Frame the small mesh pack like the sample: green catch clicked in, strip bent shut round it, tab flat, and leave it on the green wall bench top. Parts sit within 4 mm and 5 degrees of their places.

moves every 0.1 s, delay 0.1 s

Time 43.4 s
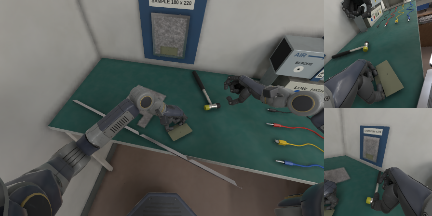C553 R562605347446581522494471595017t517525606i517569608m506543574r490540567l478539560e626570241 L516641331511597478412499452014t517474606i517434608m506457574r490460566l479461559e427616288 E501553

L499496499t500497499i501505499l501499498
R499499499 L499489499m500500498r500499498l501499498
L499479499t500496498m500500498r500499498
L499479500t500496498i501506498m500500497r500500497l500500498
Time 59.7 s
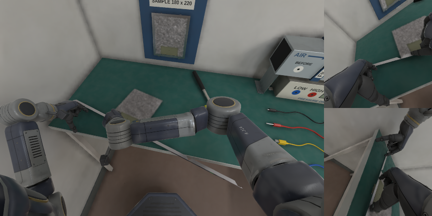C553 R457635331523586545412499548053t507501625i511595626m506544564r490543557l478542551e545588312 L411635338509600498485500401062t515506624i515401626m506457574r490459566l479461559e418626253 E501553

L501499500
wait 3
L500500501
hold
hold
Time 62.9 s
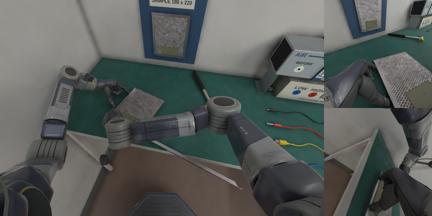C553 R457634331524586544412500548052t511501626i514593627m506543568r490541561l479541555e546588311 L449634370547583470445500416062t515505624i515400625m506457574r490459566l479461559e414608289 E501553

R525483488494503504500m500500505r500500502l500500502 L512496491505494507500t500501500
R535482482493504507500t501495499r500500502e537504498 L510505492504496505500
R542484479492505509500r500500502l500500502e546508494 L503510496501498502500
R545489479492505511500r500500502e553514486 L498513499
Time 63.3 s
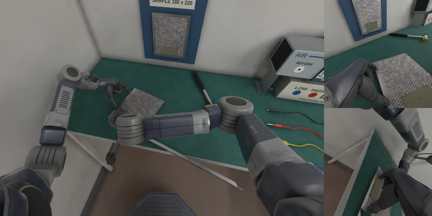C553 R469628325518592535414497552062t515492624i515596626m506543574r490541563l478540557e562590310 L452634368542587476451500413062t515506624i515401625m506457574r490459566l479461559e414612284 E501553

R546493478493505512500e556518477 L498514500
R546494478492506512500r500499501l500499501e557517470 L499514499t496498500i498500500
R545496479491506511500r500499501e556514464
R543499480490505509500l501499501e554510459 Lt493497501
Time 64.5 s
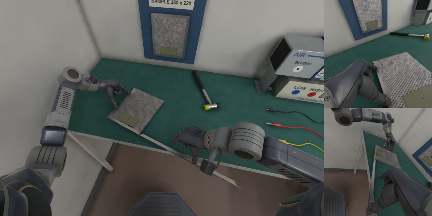C553 R523628298484598487431498573063t515492624i515596626m506543574r490540566l479539559e620590250 L451635369543587477451501413063t520507625i517402626m506457572r490459564l479461558e413612286 E501553

R516511493496502502500 L500514497t496478503i499521502m500500497r500500497
R508507496 Lt494484502i498517501m500500497r500500497l501499498
Lm500500497r500500497l500500498
Lm500500497r500500497l500500498
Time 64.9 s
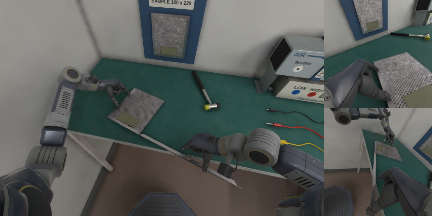C553 R529632295481597483433500574063t515492624i515596626m506543574r490540566l479539559e622586242 L451635370543587477451501413052t522499627i518407627m506457568r490459561l479460555e413612286 E501553

Lt493485501i498517501m500500497l500500498
Lm500500497r500499497l500499498
Li498518501l500499498
R499501501 Lt493485501m500499498
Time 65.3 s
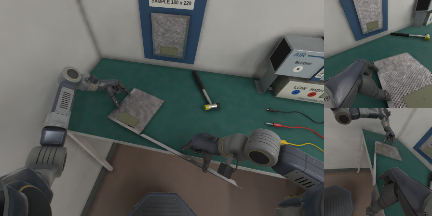C553 R529632295481597483433500574063t515492624i515597626m506543574r490540566l479539559e622586242 L451635370543587477451501413051t523498627i518408628m506457565r490459557l478460553e413612286 E501553

R498501502 Lt493486501i498517501r500499499l500499499
hold
hold
hold
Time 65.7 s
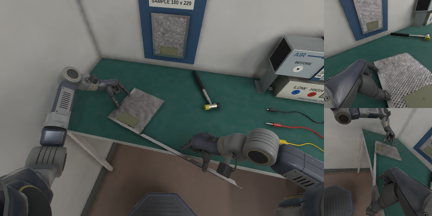C553 R528632295481597483433500574063t515492624i515597626m506543574r490540566l479539559e622586243 L451635370543587477451502413050t523497627i518409628m506456563r490458556l478459551e413612286 E501553

R499508500
R499514500500499501500
R500511501500493501500
R501505503500488500500
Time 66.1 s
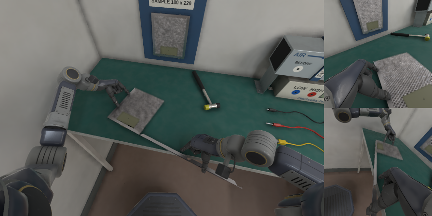C553 R528636295480596483432499573063t515492624i515597626m506543574r490540566l479539559e622586243 L451635370543587477451501413050t523497627i518409628m506456563r490458556l478459551e413612286 E501553

R502501506500485499500
R503500507500483499500
R503499507500482500500t497500500i501505499
R502499507499482500500i502505499
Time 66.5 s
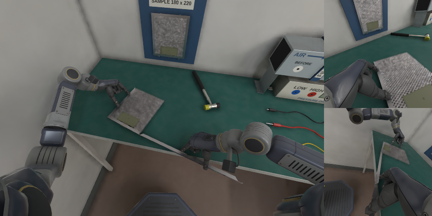C553 R530636297486597479417500555062t519493625i513598626m506543574r490540566l479539559e623581252 L451634370543587478451502413050t523497627i518409628m506456563r490458556l478459551e413612285 E501553

R501500508499482500500t494499499i503505499
R501500508500482500500t493498499
R501500508500482500500t492498499i504502500
R500500508500481500500t492498499
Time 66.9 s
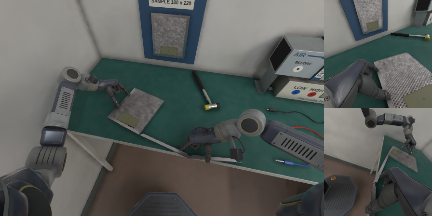C553 R531636300492597475405500532065t518493625i513602625m506543574r490540566l479539559e621581262 L451634370543587478451502413049t523497627i518409628m506456563r490458556l478459551e413612285 E501553

R498500508500481500500i505502500e492499526
R498500507500481500500e491498526
R498500507500482500500e490499525
R497500508500482500500t495500499i504501500e489500525
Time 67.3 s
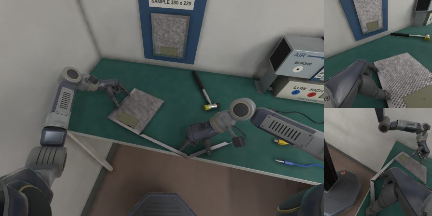C553 R532636304499596474400500505066t515492624i515602625m506543574r490540566l479539559e617581273 L451635369543587478451502413049t523497627i518410628m506456563r490458556l478459551e413612285 E501553

R497500508500481500500t495500499e487500526
R497500508500481500500e486499525
R496500507500482500500e485499524
R496500507500482500500e484498524
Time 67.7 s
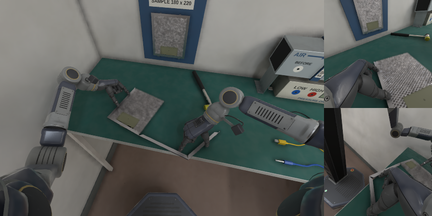C553 R531636307506596474402500478066t513491624i516601625m506543574r490540566l479539559e612580284 L451635369543587478451502413049t523496627i518410628m506456563r490458556l478459551e413612285 E501553

R495500507500482500500t497501500i501501499e483497524
R494500507500482500500t498501500e483498522
R495500506500484500500t498501501e483497520
R496501505500486500500i500503500e485497517
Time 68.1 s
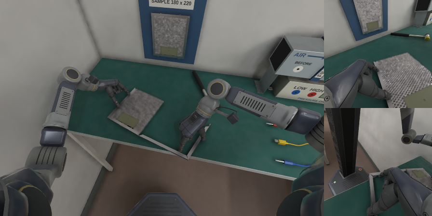C553 R529636310512597477411500454065t513492624i517600625m506543574r490540566l479539559e604579293 L451635369543587478451502413049t523496627i518410628m506456563r490458556l478459551e413612285 E501553

R497501503500492500500t498501500
R498500501500497500500t498501500
Ri500502499
hold
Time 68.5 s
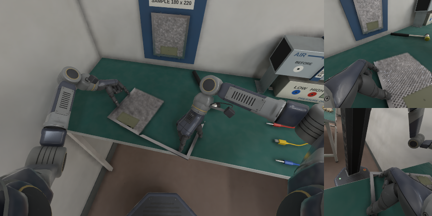C553 R529636311514597478417500445064t514493624i516601625m506543574r490540566l479539559e602578296 L451634369543587478451502413049t523496627i518410628m506456563r490458556l478459551e413612285 E501553

R499498500t498497499i499506498
R499489501
R499480500500501500500t499505501i499496501
R498484497501505499500t502507501i500490502
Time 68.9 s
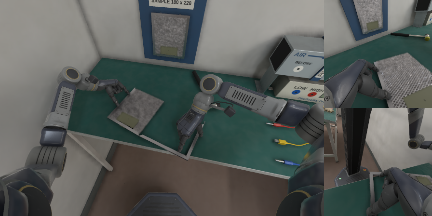C553 R529634312514597478417500445069t513491624i515605624m506543574r490540566l479539559e602578296 L451634369543587477451502413049t523496627i518410628m506456563r490458556l478459551e413612285 E501553

R498494495501510497500t502507501i500492501
R496499494502514497500t501504500i500496500e509495492
R495499493502516497500t500504501i500496501
R495498492502516496500t500501500i500499500
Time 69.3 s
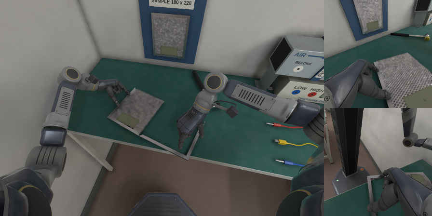C553 R527630309514597478409504460055t515499625i515595626m506543574r490540566l479539559e607575292 L451634369543587477451502413049t523496627i518410628m506456563r490458556l478459551e413612285 E501553

R496498491503516496500t500503500i500496500
R495498491503517496500t500508500i500491500m500500497r500500497l500500498
R495498492503517497500t500499499i500502499m500500501r500500501l500499500e509490491
R495498492503516497500m500500501r500500501l500500501
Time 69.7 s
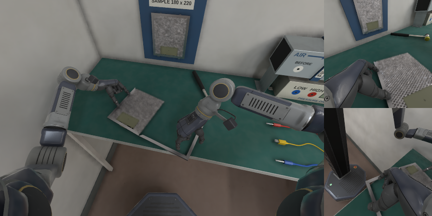C553 R525629305515597479402511485046t515505625i515588626m506543573r490540564l479539558e612572288 L451634369543587477451502413049t523496627i518410628m506456563r490458556l478459551e413612285 E501553

R495499492502517496500
R495499492502517496500i500502500
R496498492503516496500t500499500
R495498492503516496500
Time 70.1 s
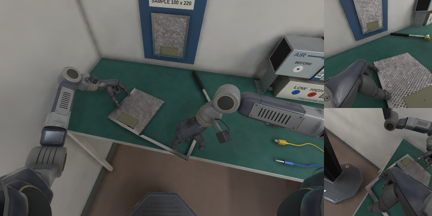C553 R524628302515597479402517510054t515500624i515595625m506543574r490540566l479539560e614568285 L451635369543587477451502413049t523496627i518410628m506456563r490458556l478459551e413612285 E501553

R495498492502517496500
R495499492502517496500e500488503
R494499491503516497500e497489505
R494501490502515497500e495494507
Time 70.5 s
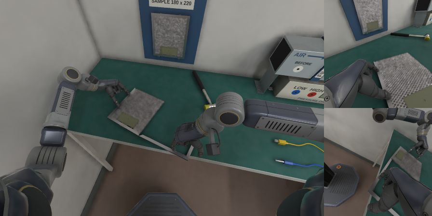C553 R522627298515597479409522535055t515499624i515595625m506543574r490540566l479539560e614563287 L451635369543587477451502413049t523496627i518410628m506456563r490458556l478459551e413612285 E501553

R494505490501513497500
R493510489501510498500
R493511489501506499500
R496507493500503499500
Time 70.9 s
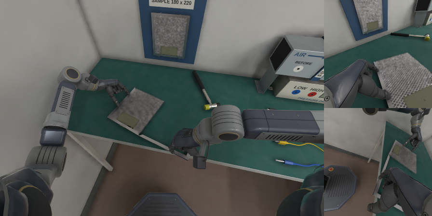C553 R519630293515597479417524551054t515499624i515595625m506543574r490540566l479539560e611565290 L451634369543587477451502413049t523496627i518410628m506456563r490458556l478459551e413612285 E501553

hold
R499501500
hold
R500501501
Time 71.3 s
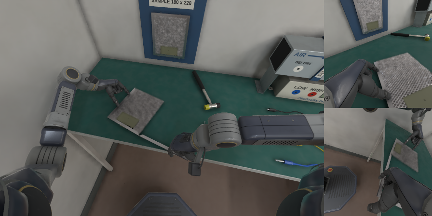C553 R519631292515597479418524552054t515499624i515595625m506543574r490540566l479539560e610566291 L451634370543587477451502413049t523496627i518410628m506456563r490458556l478459551e413612286 E501553

R503503506500501500500
R507506512500502500500
R512505522499502501500
R517502532499504501500
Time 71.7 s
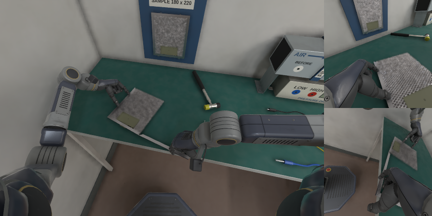C553 R522633298514596478419524554054t515499624i515594625m506543574r490540566l479539560e613565287 L451634370543587478451502413049t523496627i518410628m506456563r490458556l478459551e413612286 E501553

R517500539498508501500e509493489
R513500544497511502500e503497496
R508501546497512502500i499500500e498502503
R502500546498512502500e493503510
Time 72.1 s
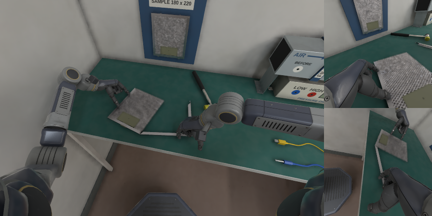C553 R528634316507596472427524564054t515499624i516594625m506543574r490540566l479539560e615565285 L451635370543587478451502413049t523496627i518410628m506456563r490458556l478459551e413612286 E501553

R495500546498512502500e487504517
R489500545498512503500i499501500e485506519
R483500543499511503500e479506523
R479500540499510502500e477505524
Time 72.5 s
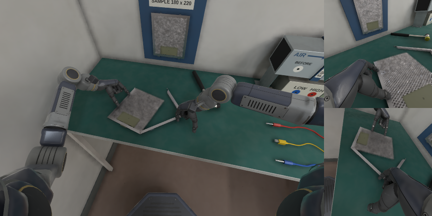C553 R523633336498595468439524575053t515499624i515593626m506543574r490540566l479539560e608567294 L451635369543587478451502413049t523496627i518410628m506456563r490458556l478459551e413612285 E501553

R478501534499510502500i499503499e477504522
R478500528499509502500e478503519
R480500522500506502500e481503515
R483501517500505501500i500505499
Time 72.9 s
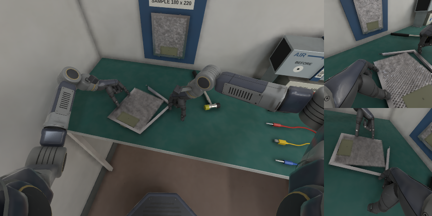C553 R514634348491594467448524582053t515499624i514592625m506543574r490540566l479539560e598568302 L451635369543587478451502413049t523496627i518410628m506456563r490458556l478459551e413612285 E501553

R486501513500504501500
R487501510500503501500
R488501508500503501500i500506499
R489501507i501507499
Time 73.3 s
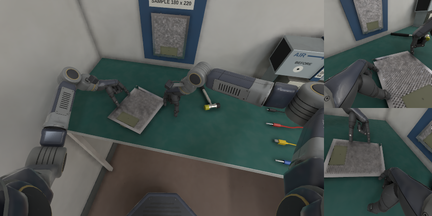C553 R508634353488594467452524585053t515499624i514592625m506543574r490540566l479539560e593569306 L451635369543587478451502413049t523496627i518410628m506456563r490458556l478459551e413612285 E501553

R493501505
Ri501508499
R498501500i501509499
R498501500500500500500
Ri501510498
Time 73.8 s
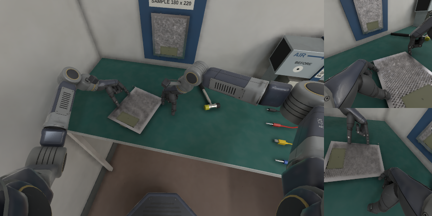C553 R507634354488594467453523585053t515499624i514592626m506543574r490540566l479539560e591569307 L451635370543587478451502413049t523496627i518410628m506456563r490458556l478459551e413612285 E501553

R499501502i501510498
R504501508i501511498
R510501516
R513501521i501512498e499499501
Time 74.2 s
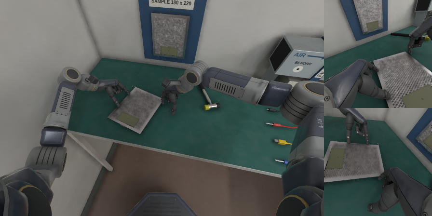C553 R508634357488594467453523585053t515499624i515592626m506543574r490540566l479539560e591570307 L451635370543587478451502413048t523496627i518410628m506456563r490458556l478459551e413612285 E501553

R510501521
R497501519
R483501517i499501499
R472500518i499499500
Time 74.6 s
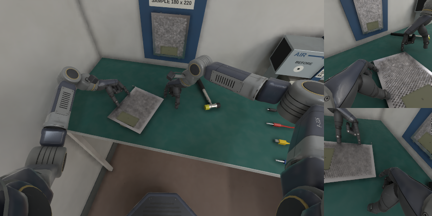C553 R510633365488594467453523585058t515499624i516602624m506543574r490540566l479539560e586570310 L451634369543587478451502413048t523496627i518410628m506456563r490458556l478459551e413612285 E501553

R464500520i499497500
R459501522i499496501e453499516
R457501523500499500500i500495501e447500513
R458501523i500496501e443500509
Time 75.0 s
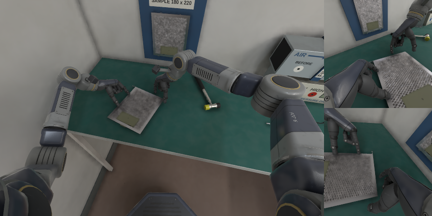C553 R494633375488594467452524585056t515499624i515598625m506543574r490540566l479539560e566570317 L451634369543587478451502413048t523496627i518410628m506456563r490458556l478459551e413612285 E501553

R461501521
R469501515501500500500i500499500
R478502508
R486502501
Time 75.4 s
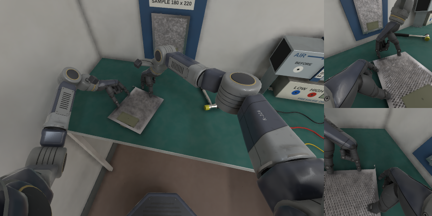C553 R478634382488594467451524584054t515499624i515593625m506543574r490540566l479539560e545571317 L451635369544587478451502413048t524496627i518410628m506456563r490458556l478459551e413612285 E501553

R490503496i501502500
R493503493i501502500
R495503491i501503500
R496503492
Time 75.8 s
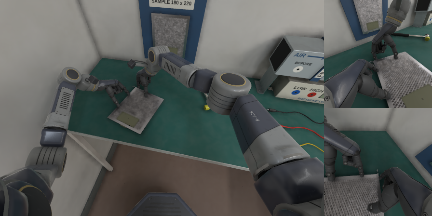C553 R474634381488594468452522585055t515499624i513594625m506543574r490540566l479539560e545571317 L451635369543587478451502413048t523496627i518410628m506456563r490458556l478459551e413612285 E501553

Ri504500501
hold
Ri505498501
R496503495
R496503493i506498501
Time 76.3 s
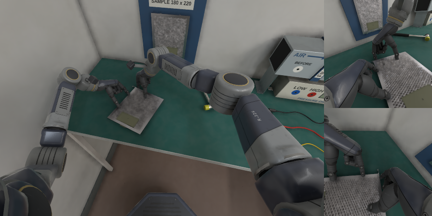C553 R474634381488594469453522585055t515499624i513596625m506543574r490540566l479539560e546571317 L451635369543587478451502413048t523496627i518410628m506456563r490458556l478459551e413612285 E501553

R495504491i506497501
R495504490
R494504490i507495502
R494504491i507493502
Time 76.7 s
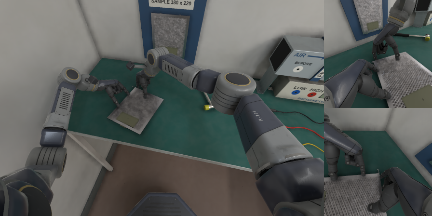C553 R474634379488594469453522586057t515499624i513599624m506543574r490540566l479539560e547571317 L451635369544587478452502413046t524495627i517412628m506456563r490458556l478459551e413612285 E501553

Ri507491503
Ri507490503
Ri507489503
R496504494i507489502
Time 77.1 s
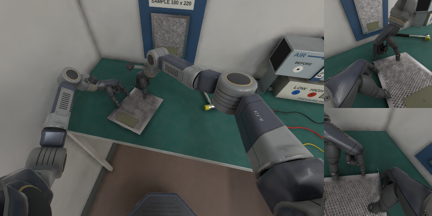C553 R474634379488594470454521586056t515499624i514598625m506543574r490540566l479539560e547571317 L451635369544587478452502412044t524493627i517413628m506456563r490458556l478459551e413612285 E501553

R498503501i507488502
R500502507497498501500i506488502 L500517497
R497502506498504504500 L499518497498500502500
R492503503498511506500i503494501 L499518497
